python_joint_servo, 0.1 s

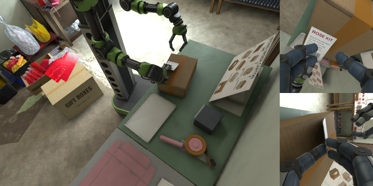R joints 13 -12 103 24 -95 -95, 393 -117 150, 8 90 -43, 6 42 90, 0, tips 0 -6 145, 12 7 146, -12 8 146. L joints -15 -19 119 10 -55 -133, 407 27 186, 5 -65 -76, 94 28 -18, 30, tips 0 24 145, 12 -23 147, -12 -23 147. Torso joints 733. Base. Camera 624 -788 1007, -33 44 -84, 91 37 -16
right.servo_j([0.222, -0.201, 1.796, 0.426, -1.663, -1.661])
right.gripper.move(0.000)
right.move_thumb(0.000, -0.006, 0.145)
right.move_index(0.012, 0.007, 0.146)
right.move_middle(-0.012, 0.008, 0.146)
left.servo_j([-0.268, -0.328, 2.070, 0.167, -0.958, -2.317])
left.gripper.move(0.030)
left.move_thumb(0.000, 0.024, 0.145)
left.move_index(0.012, -0.023, 0.147)
left.move_middle(-0.012, -0.023, 0.147)
torso.move(0.733)
base.move(0.000, 0.000, 0.000)

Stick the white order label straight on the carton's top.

right.servo_j([0.170, -0.210, 1.832, 0.318, -1.651, -1.614])
right.move_thumb(0.000, -0.002, 0.143)
right.move_index(0.012, 0.002, 0.144)
right.move_middle(-0.012, 0.004, 0.144)
left.servo_j([-0.320, -0.321, 2.041, 0.122, -0.931, -2.258])
